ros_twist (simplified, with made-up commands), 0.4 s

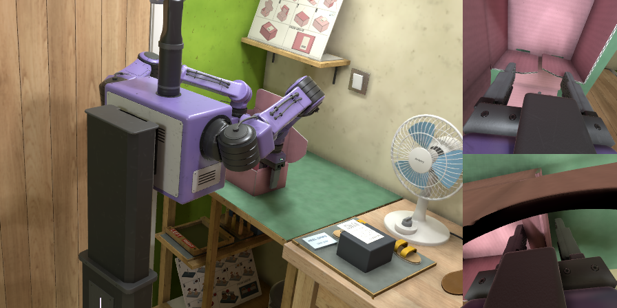R 523 -31 37, 0 2 -100, -14 -99 -2, 49. L 557 165 101, 0 0 -100, -99 15 0, 76. Base. Camera -941 -1040 864, 72 58 -38, 66 -75 10

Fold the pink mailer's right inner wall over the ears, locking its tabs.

right_twist: {linear: {x: -0.004, y: -0.036, z: -0.013}, angular: {x: -0.39, y: 0.05, z: 0.00}}
right_gripper: {position: 0.025}
left_twist: {linear: {x: 0.000, y: 0.000, z: 0.000}, angular: {x: 0.00, y: 0.00, z: 0.00}}
left_gripper: {position: 0.074}
cmd_vel: {linear: {x: 0.000, y: 0.000}, angular: {z: 0.000}}
